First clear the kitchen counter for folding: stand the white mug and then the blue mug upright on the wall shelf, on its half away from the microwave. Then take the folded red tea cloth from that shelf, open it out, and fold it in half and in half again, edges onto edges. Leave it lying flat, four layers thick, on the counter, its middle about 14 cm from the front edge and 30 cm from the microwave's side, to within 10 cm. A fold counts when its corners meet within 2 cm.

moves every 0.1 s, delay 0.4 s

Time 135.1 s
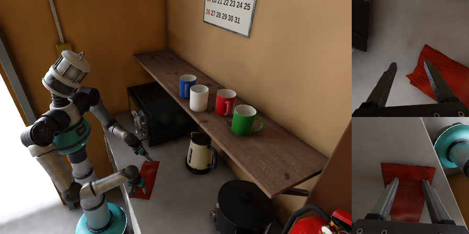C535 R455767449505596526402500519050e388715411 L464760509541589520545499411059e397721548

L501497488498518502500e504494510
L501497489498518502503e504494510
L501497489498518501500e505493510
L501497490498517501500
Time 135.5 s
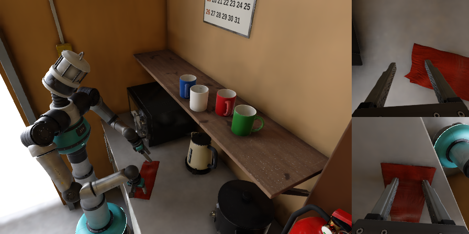C535 R455767449505596526402500519050e388715411 L465757506543590507519498402062e400718555

L500498492499513501500
L500499495499508501500
hold
L501500500500501500500
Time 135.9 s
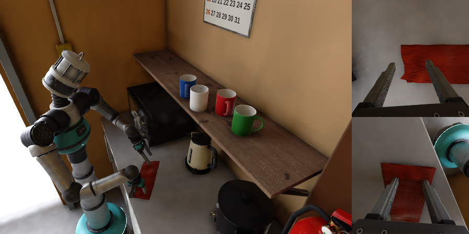C535 R455767449505596526402500519050e388715411 L465756501541591493492496400065e402715560

hold
hold
L494502497499500501500
L488505495
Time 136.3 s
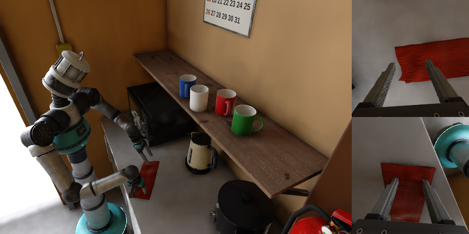C535 R455767449505596526402500519050e388715411 L465755499539591488482495402065e404713562

L482507492498501502500
L479509490497502503500
L481510491497501502500
L484510493498501501500
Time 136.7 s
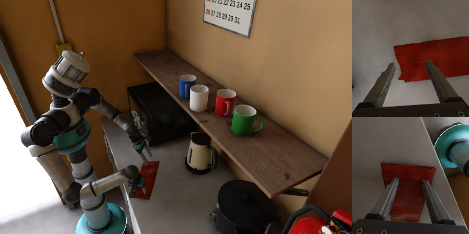C535 R455767449505596526402500519050e388715411 L462756498538591487481494402065e403713562

L490510495498501501500
L496510499e493502498
L500508500
L500507500
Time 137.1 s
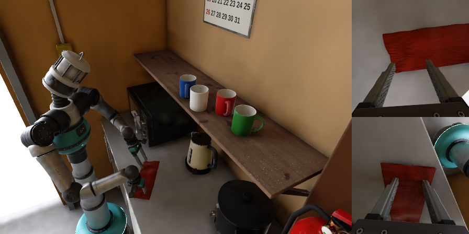C535 R455767449505596526402500519050e388715411 L454760494535592483480490403065e398714562

hold
hold
hold
L500502500
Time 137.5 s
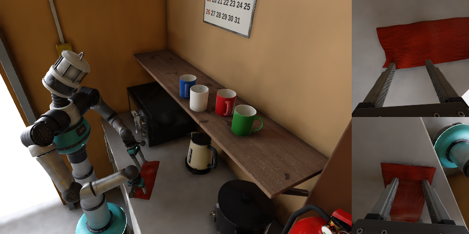C535 R455767449505596526402500519050e388715411 L453764494535592482479489403065e396715562

L500503500
hold
hold
L500502503
L501502505
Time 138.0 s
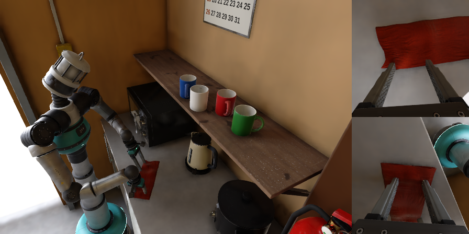C535 R454767449505596526402500519050e388715411 L453764494535592482479489403065e396715562

L501502507
L500502507
L500502507
L501501507
L501498506
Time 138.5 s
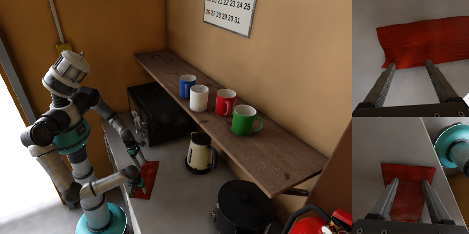C535 R455767449505596526402500519050e388715411 L454764495535592482479489403065e396714563

L502493503
L506487501501499500500
L511485501502499499500
L517488501502499498500
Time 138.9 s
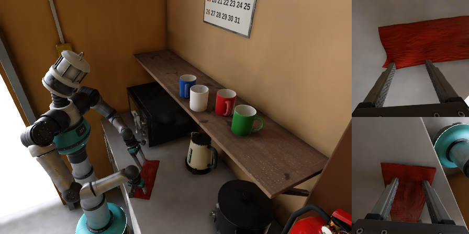C535 R455767449505596526402500519050e388715411 L454764498535592482479489403065e395712565

L521491501503499498500
L520493501503499498500e511504490
L515495501502499498500
L508497500
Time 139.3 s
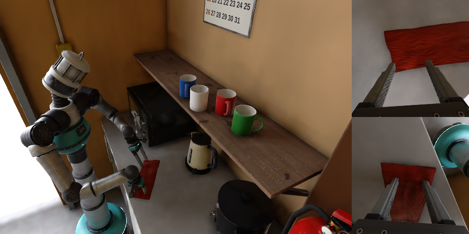C535 R455767449505596526402500519050e388715411 L456760499536592483480490403065e398712565

hold
hold
hold
Le496504496
